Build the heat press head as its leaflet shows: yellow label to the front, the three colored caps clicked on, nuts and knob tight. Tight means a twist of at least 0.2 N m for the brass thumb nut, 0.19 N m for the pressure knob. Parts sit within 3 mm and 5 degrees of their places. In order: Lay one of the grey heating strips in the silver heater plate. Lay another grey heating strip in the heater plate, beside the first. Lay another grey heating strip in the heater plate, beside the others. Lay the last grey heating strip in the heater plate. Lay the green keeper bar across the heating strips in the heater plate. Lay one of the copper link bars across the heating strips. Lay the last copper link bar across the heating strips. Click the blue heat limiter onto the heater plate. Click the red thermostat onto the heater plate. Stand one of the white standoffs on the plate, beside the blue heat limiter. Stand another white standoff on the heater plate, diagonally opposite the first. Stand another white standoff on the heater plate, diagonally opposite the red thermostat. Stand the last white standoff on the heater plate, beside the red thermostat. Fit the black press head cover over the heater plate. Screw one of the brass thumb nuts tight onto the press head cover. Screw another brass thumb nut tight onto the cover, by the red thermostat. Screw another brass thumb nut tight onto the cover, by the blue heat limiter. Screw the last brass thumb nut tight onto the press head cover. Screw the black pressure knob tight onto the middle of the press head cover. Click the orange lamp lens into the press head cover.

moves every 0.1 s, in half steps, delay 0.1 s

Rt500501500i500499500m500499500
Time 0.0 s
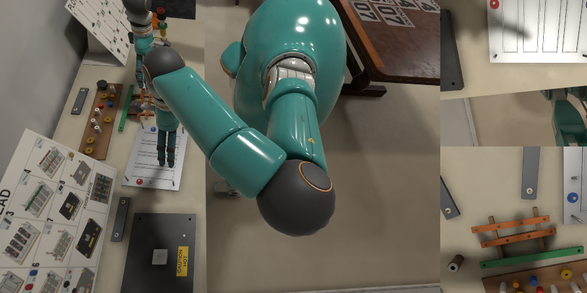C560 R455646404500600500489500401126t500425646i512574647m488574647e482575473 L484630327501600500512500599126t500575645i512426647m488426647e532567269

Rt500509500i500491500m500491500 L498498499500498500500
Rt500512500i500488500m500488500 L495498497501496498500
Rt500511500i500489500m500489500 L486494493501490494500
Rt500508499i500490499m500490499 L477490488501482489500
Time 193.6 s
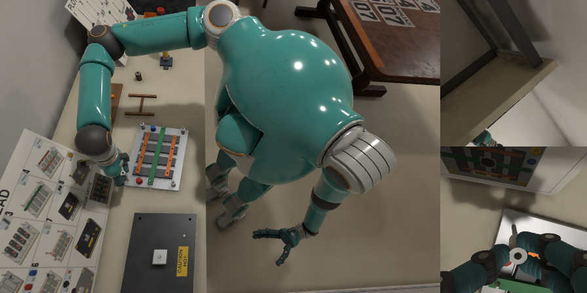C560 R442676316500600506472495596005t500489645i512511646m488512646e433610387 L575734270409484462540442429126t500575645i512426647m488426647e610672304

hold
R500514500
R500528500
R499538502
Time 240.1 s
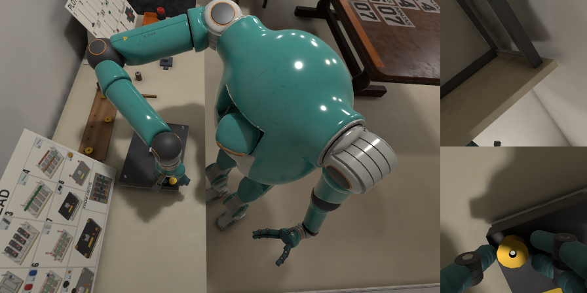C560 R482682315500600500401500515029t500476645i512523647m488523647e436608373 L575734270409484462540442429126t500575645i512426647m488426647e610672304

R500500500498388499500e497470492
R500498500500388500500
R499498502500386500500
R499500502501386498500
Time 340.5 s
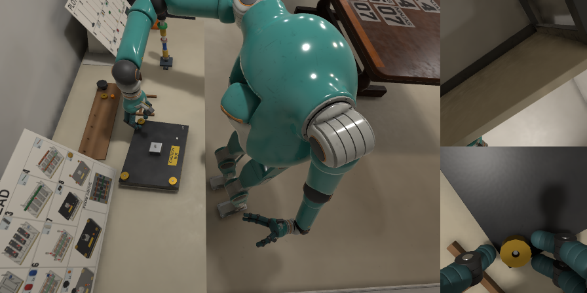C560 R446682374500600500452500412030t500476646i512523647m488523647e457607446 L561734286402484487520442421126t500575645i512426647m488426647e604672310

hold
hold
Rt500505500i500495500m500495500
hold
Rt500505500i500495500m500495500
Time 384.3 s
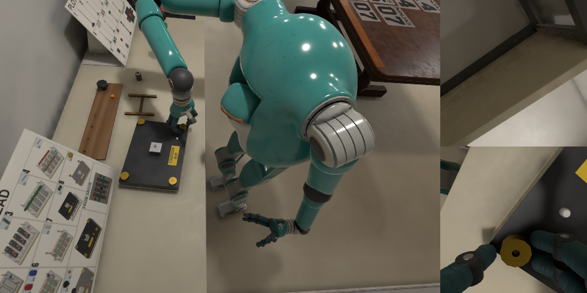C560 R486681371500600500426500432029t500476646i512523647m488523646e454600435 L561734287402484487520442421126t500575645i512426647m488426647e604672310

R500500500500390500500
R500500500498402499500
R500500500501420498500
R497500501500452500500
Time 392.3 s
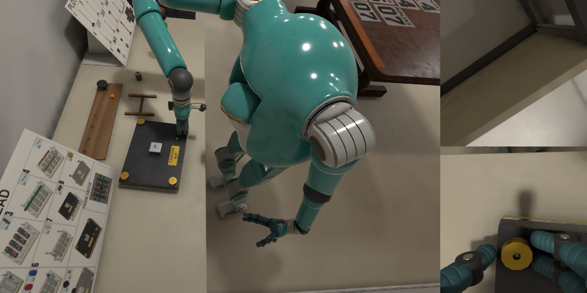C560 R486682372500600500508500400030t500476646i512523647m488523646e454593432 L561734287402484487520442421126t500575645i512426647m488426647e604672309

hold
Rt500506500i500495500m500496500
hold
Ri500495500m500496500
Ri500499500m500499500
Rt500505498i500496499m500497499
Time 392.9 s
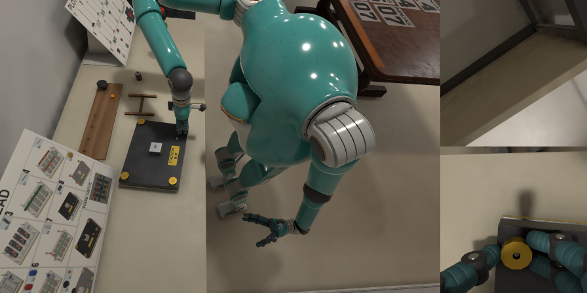C560 R486682372500600500508500400020t500481646i512519647m488520646e454593432 L561734286402484487520442421126t500575645i512426647m488426647e604672309

Rt500508497i500494498m500494498
R499500502500510500500t500505498i500496499m500497499
R500500500500526500500m500497499
R500500500499554502500t500505498i500496499m500496499
R500500500499586502500
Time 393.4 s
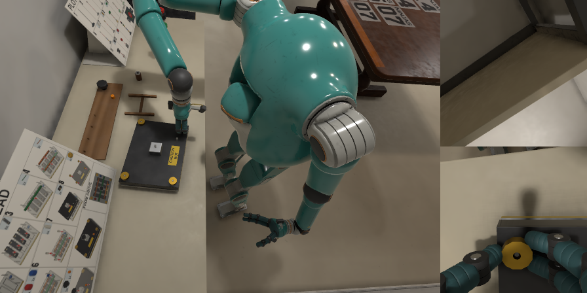C560 R486682372500600500494500400018t500483645i512518646m488518646e454593432 L561734286402484487520442421126t500575645i512426647m488426647e604672309

R501500498500604500500
R501500498500610500500m500497499e501522507
R499500497500614500500
R498500499500614500500
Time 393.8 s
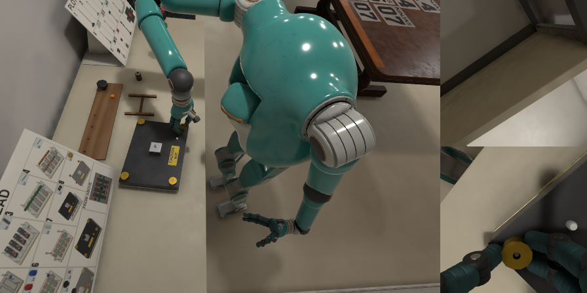C560 R486682371500600500426500433018t500483645i512517646m488518646e454598435 L561734287402484487520442421126t500575645i512426647m488426647e604672310

R498500499500612500500t500507498i500495498m500496499
R498500499502612501500t500508497m500495499
R496500500502612501500t500509497i500494498
R497500501501614503500e505522507
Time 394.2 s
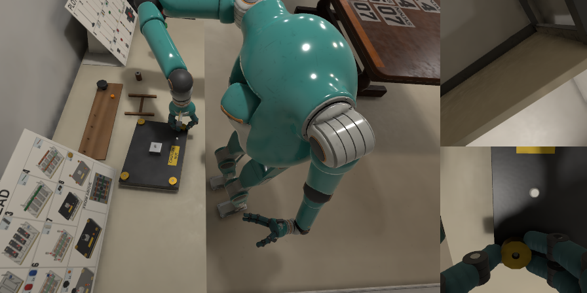C560 R486682371501600500402501521017t500482645i512517646m488517646e455606437 L561734286402484487520442421126t500575645i512426647m488426647e604672310

R497500501501614503500
R497500501500614500500t500508497i500496499m500497499
R496500503500614500500
R496500503502614501500t500507498m500498499
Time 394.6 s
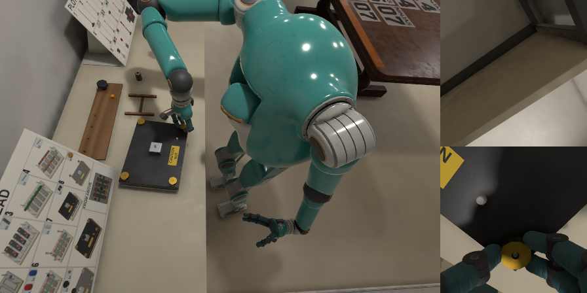C560 R486682371501600500443501582017t500482645i512516646m488517646e456610439 L561734286402484487520442421126t500575645i512426647m488426647e604672310

R496500503502612501500i500497499e507524508
R496500503501612503500t500507498
R498500504501612503500i500498499
R497500505500612500500t500506498
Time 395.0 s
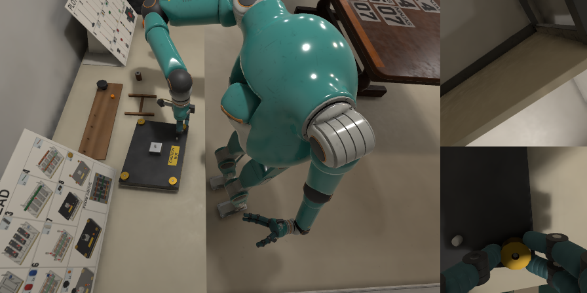C560 R485682371500600500523500597017t500482646i512516646m488517646e458616440 L561734286402484487520442421126t500575645i512426647m488426647e604672310

R497500505500612500500m500498500
R500500504502614501500
R500500504502614501500t500507498e512528504
R502500505500612500500t500506498m500497499
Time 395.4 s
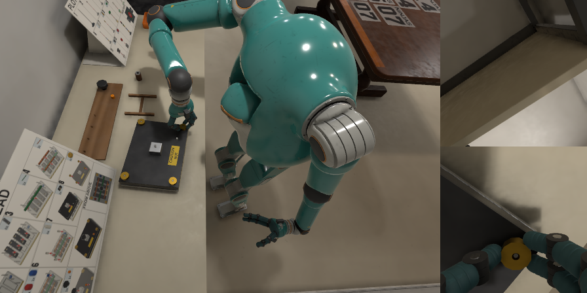C560 R485682371500600500588500548018t500482645i512516646m488518646e461623442 L561734286402484487520442421126t500575645i512426647m488426647e604672310

R502500505500612500500
R503502504502612501500t500504499m500497499
R504502502502606501500i500498500
R504500502500592500500
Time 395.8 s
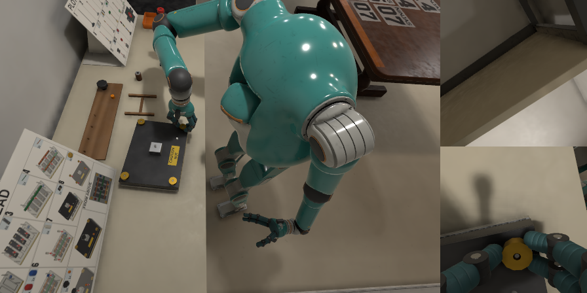C560 R485682371500600500594500467018t500483645i512517646m488518646e464631443 L561734286402484487520442421126t500575645i512426647m488426647e604672310

R504500502500564500500
R502500501500530500500i500499499m500498499
Rt500503499
Rt500502499m500499500
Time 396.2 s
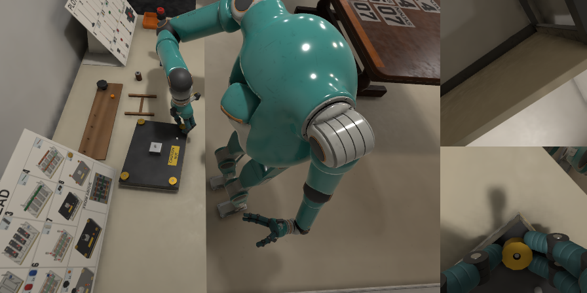C560 R485682372500600500575500433018t500483646i512517646m488519646e467636444 L561734287402484487520442421126t500575645i512426647m488426647e604672310

Ri500499500m500498499
R502500501500498500500t500501500m500499500
R502500501500494500500t500501500i500500501m500499500
R502500501500486500500t500499500i500502500m500502500
R500500500501472498500t500497500i500503500m500503500
R500500500501446498500t500496500i500505500m500504500e485474499
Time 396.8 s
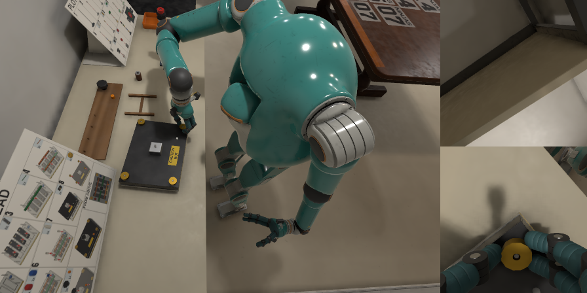C560 R485682372500600500578500437020t500482646i512518647m488520647e467635444 L561734287402484487520442421126t500575645i512426647m488426647e604672310

R498500499500414500500t500496500i500503500m500504500
R498500499500394500500t500496500i500502500m500502500
R498500499498390499500i500501500m500500499
R498498499498390499500i500501500m500499500
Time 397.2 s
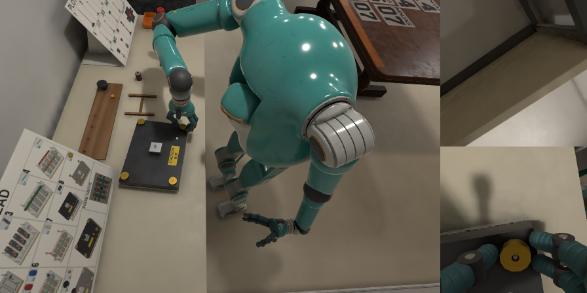C560 R485682372500600500600500500029t500477646i512522647m488524647e463627443 L561734287402484487520442421126t500575645i512426647m488426647e604672310

R499498497500388500500
R499500497500386500500i500501500
R499500497501386498500e484462492
R501500498501388498500
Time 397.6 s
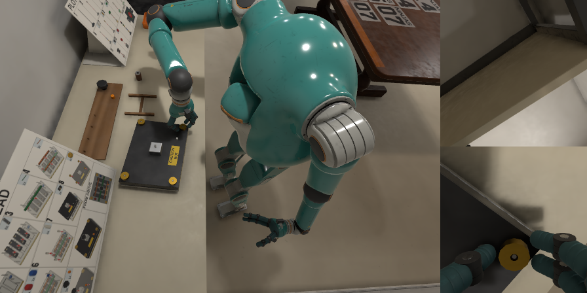C560 R485682371500600500574500568030t500476646i512522647m488523647e460622442 L561734287402484487520442421126t500575645i512426647m488426647e604672310

R501500498498388499500
R503500499498390499500
R502498501500388500500
R502498501500388500500e489466490
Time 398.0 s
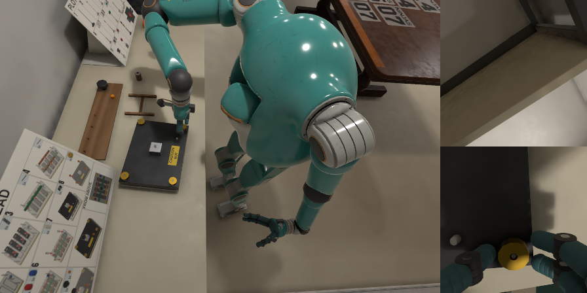C560 R485682371500600500499500600030t500476646i512523647m488523647e458615440 L561734287402484487520442421126t500575645i512426647m488426647e604672310

R500500500501388498500
R500500500501388498500
R500500500498388499500
R502498501498388499500
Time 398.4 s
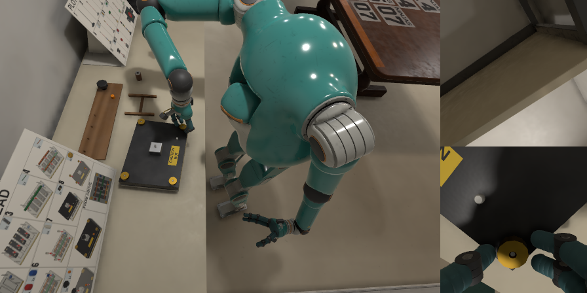C560 R485682371500600501425500566030t500476646i512523647m488523647e456609438 L561734286402484487520442421126t500575645i512426647m488426647e604672310

R502498501500388500500e494468490
R499500502500388500500
R500500500501388498500
R499500502501388498500
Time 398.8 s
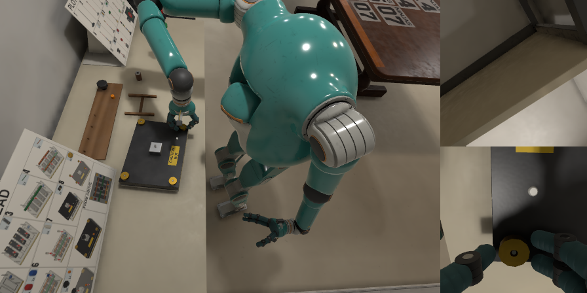C560 R486681371499600500401499488030t500476646i512523647m488523647e455603437 L561734287402484487520442421126t500575645i512426647m488426647e604672309

R499498502500388500500
R499500502500388500500e495470488
R500500500500388500500
R498500499501396498500
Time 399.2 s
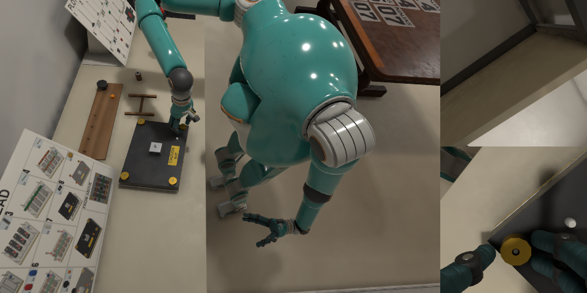C560 R485682372500600500442500419030t500476646i512523647m488523647e454597434 L561734286402484487520442421126t500575645i512426647m488426647e604672310

R498498499501410498500
R500500500500436500500
R500500500498470499500
R500500500500492500500
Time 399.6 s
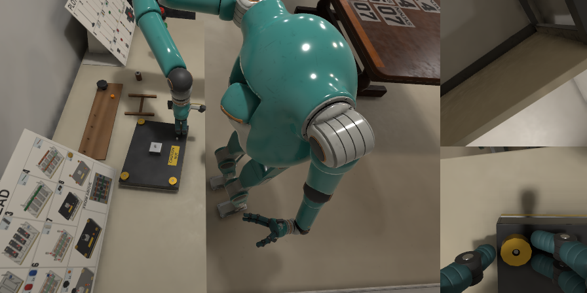C560 R485681371500600500504500400030t500476646i512523647m488523647e453593432 L561734286402484487520442421126t500575645i512426647m488426647e604672310

hold
R500500500500500500500
hold
hold
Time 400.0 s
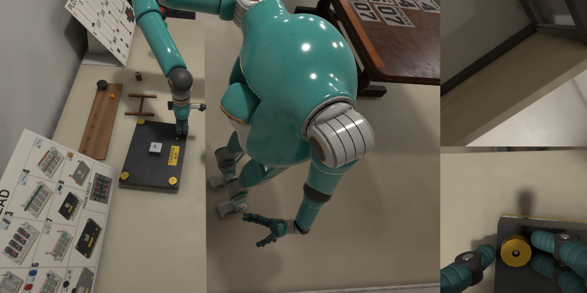C560 R485681371500600500508500400030t500476646i512523647m488523647e453593432 L561734286402484487520442421126t500575645i512426647m488426647e604672310

Rt500506500i500495500m500495500
hold
Rt500506500i500495500m500495500
Rt500506500i500498500m500495500
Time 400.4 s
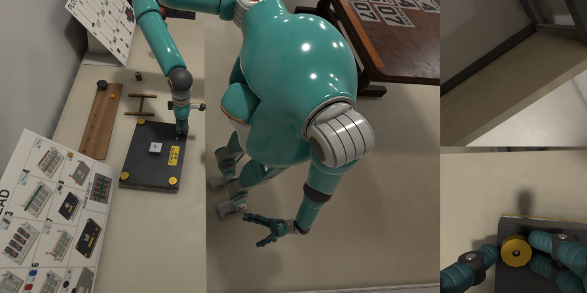C560 R485681372500600500508500400023t500480646i512520647m488520647e453593433 L561734287402484487520442421126t500575645i512426647m488426647e604672310

Rt500506500i500500499m500495500
Rt500501500m500498500
Rt500511495i500490497m500492497
Rt500521489i500482494m500485493
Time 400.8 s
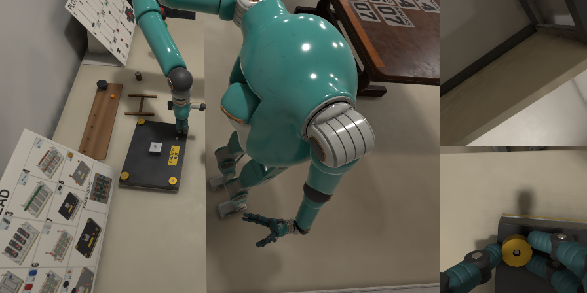C560 R485681372500600500508500400018t500483646i512520646m488517647e453593433 L561734287402484487520442421126t500575645i512426647m488426647e604672310

Rm500484493
hold
R500500500500510500500t500520490i500484494
R500500500500526500500t500521490i500483494m500484494
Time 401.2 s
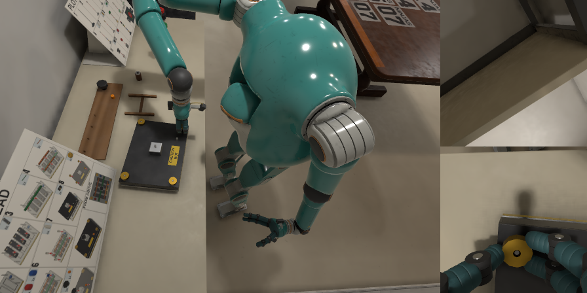C560 R485682372500600500507500400015t500484645i512518646m488516646e453593433 L561734287402484487520442421126t500575645i512426647m488426647e604672310

R501500498500554500500
R501500498500586500500t500522489m500483493e502512505
R501500498500606500500i500482494
R498500499500612500500t500525487i500480492m500481492
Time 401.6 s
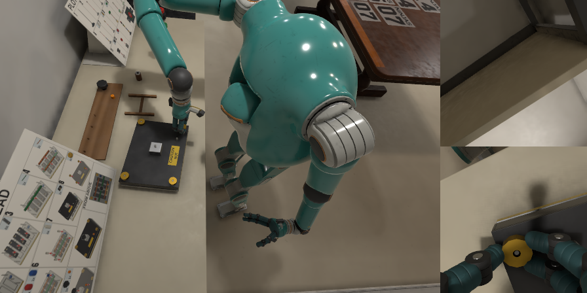C560 R486682372500600500450500414015t500484645i512518646m488516646e454596434 L561734287402484487520442421126t500575645i512426647m488426647e604672309

R498500499500612500500t500527485i500478491m500479491
R498500499502612501500
R498500499502612501500
R496500500501614503500
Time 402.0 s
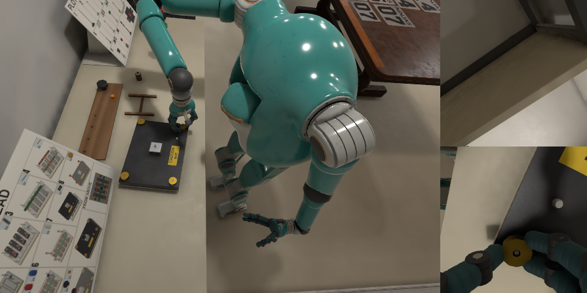C560 R486682371501600500402501479014t500484645i512517646m488515646e455603437 L561734286402484487520442421126t500575645i512426647m488426647e604672309

R496500500501614503500e504522509
R496500500502612501500
R496500503500612500500
R496500503500614500500
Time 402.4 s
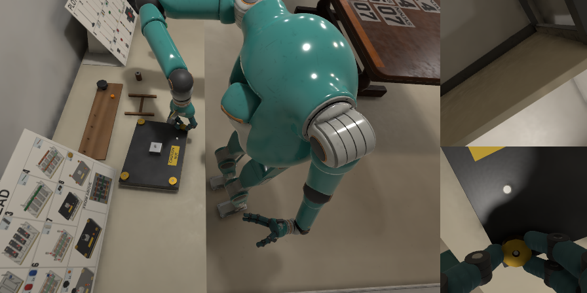C560 R486682371500600500414500550014t500484645i512517646m488515646e456607438 L561734286402484487520442421126t500575645i512426647m488426647e604672309

R496500503502614501500
R495500504502614501500e505524507
R495500504502614501500
R497500505502612501500
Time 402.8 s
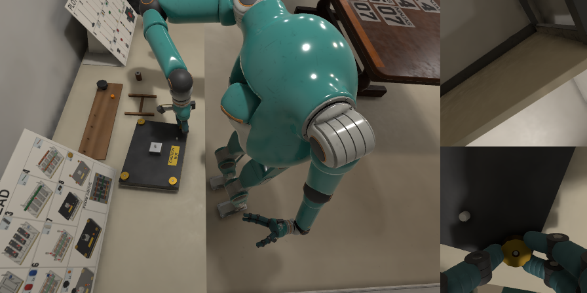C560 R486682370501600499481501598014t500484645i512516646m488515646e457613440 L561734286402484487520442421126t500575645i512426647m488426647e604672310

R497500505502612501500
R499500506502614501500
R499500506502612501500
R499500506502612501500e512526506
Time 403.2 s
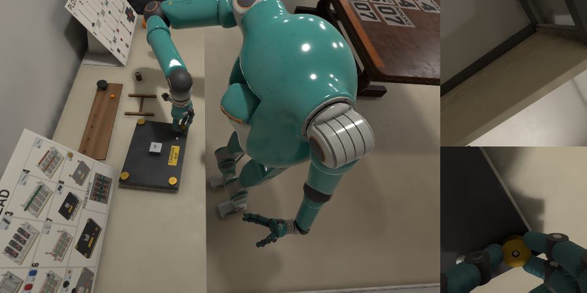C560 R485682370500600499561501579014t500484645i512516646m488515646e459620441 L561734286402484487520442421126t500575645i512426647m488426647e604672310

R501500507502612501500
R502502505502614501500
R502502505501612498500
R502500505501612498500
